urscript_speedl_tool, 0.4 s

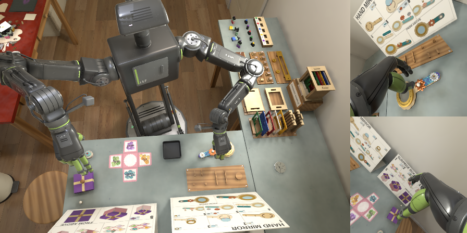R -292 719 204, 0 100 1, 33 1 -94, 96, tips 15 -12 123, 23 106 124, 6 106 125, -11 41 79, -22 38 79. L 216 1071 318, 0 100 1, -27 -1 96, 20, tips 15 -29 125, 24 -65 125, 6 -64 125, -10 -40 66, -22 -39 59. Base. Camera 1940, 1 90 43, 100 -1 0

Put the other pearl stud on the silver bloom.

speedl(in_tool([-0.002, 0.001, 0.008, 0.00, 0.00, 0.03]), a=5) # right
rq_move(13) # right
set_thumb([0.000, 0.019, 0.002]) # right
set_index([0.002, -0.027, 0.003]) # right
set_middle([0.000, -0.021, 0.000]) # right
set_ring([0.000, 0.000, -0.014]) # right
set_little([-0.001, 0.003, -0.012]) # right
speedl(in_tool([-0.005, 0.000, -0.005, 0.00, 0.00, 0.00]), a=5) # left
rq_move(202) # left
set_thumb([0.000, 0.000, 0.000]) # left
set_index([0.000, 0.000, 0.000]) # left
set_middle([0.000, 0.000, 0.000]) # left
set_ring([0.000, 0.000, 0.000]) # left
set_little([0.000, 0.000, 0.000]) # left
set_base([0.000, 0.000, 0.000])
